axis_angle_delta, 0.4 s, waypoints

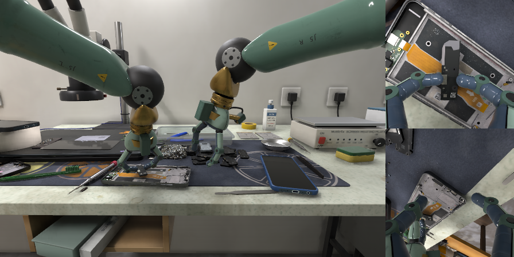R 469 -15 803, 13 30 -94, -81 -51 -27, 41, tips 0 -26 96, 0 25 97. L 483 106 762, 30 15 -94, 45 -89 0, 10, tips 0 11 85, 0 -10 85. Camera 133 0 927, 98 0 -22, 0 -100 0

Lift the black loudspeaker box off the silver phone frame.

right position: -0.2 -1.9 0.2; rotation: -0.32 -0.44 0.84 8.6; gripper: 4.0; thumb: 0.0 0.0 0.0; index: 0.0 0.0 0.0
left position: 0.0 -0.1 -0.6; rotation: -0.11 -0.13 -0.99 0.1; gripper: 0.0; thumb: 0.0 -0.4 -0.3; index: 0.0 0.5 -0.3
